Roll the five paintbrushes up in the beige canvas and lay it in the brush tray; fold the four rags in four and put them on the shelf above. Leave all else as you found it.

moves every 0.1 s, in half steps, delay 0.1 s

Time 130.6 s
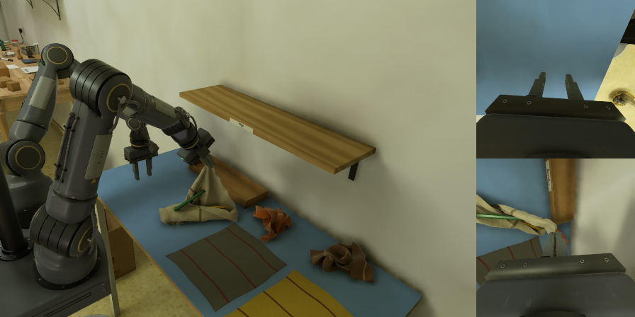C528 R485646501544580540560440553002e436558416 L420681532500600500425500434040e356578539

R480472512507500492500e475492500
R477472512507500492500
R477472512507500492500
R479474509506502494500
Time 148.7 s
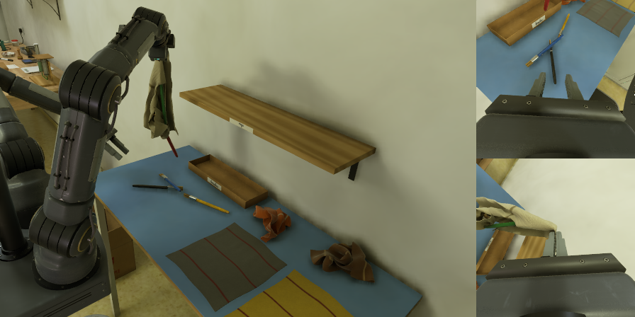C528 R445564535498547588499412547002e434556408 L401665541574564482477500403040e295585528

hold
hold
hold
L522484501502504488505
L543470506505508475510
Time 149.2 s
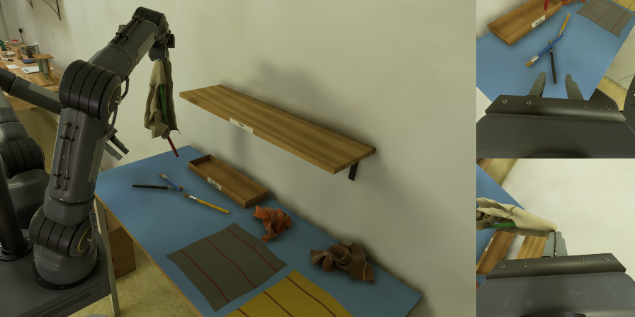C528 R445564535498547588499412547002e434556408 L401665541574564482477500403040e295585528

L553466507506508469500
L554468505504508468515
L552470502503508470500
L549472502505508471505
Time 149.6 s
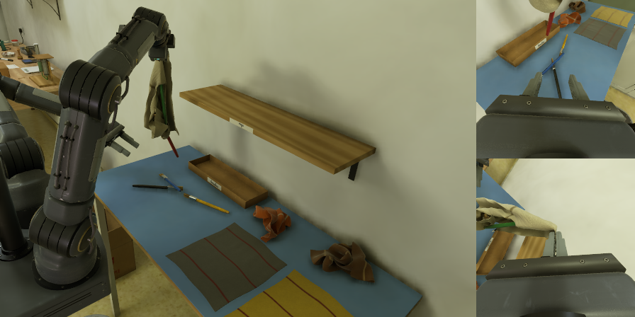C528 R445564535498547588499412547002e434556408 L411659543585549479472508404055e292599536

L550476501506508469500
L551480499506510469505
L550482496506508469500
L549484495505508471505
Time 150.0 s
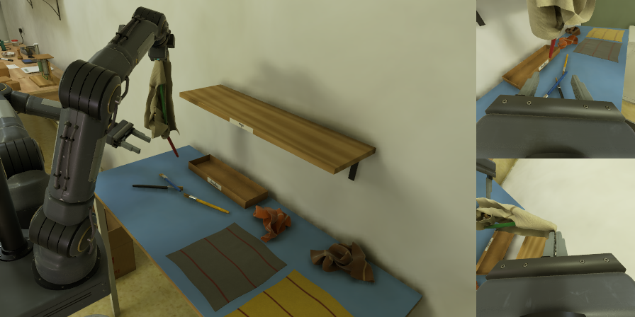C528 R444564535498547588499412547002e434556408 L422654544592530474468518407065e293617546

L548488492505508471500
L546494491504508472500
L548498488504504481500
L550500484
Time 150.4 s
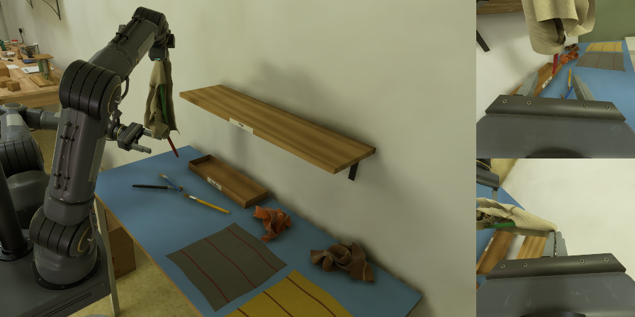C528 R445564535498547588499412547002e434556408 L432652543595511469467528410070e299638553

L553500479500500500500
L556502478
L553504479500500500500
L546504480
